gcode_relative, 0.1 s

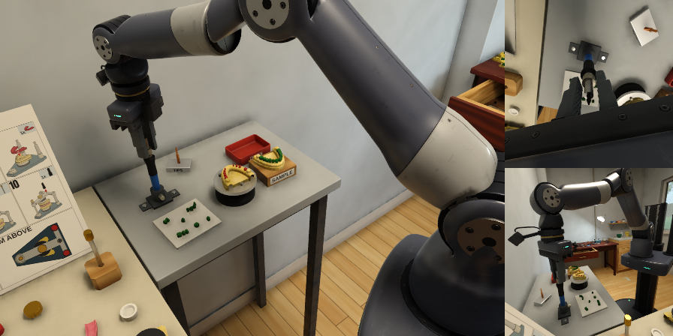R 669 -21 145, 0 0 -100, 16 -99 0, 22. Base. Camera 127 452 599, 42 -68 -60, -87 -49 -5

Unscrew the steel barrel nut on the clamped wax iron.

G91 G1 X-0.3 Y0.0 Z0.1 A0.2 B-0.1 C7.2 S7.3
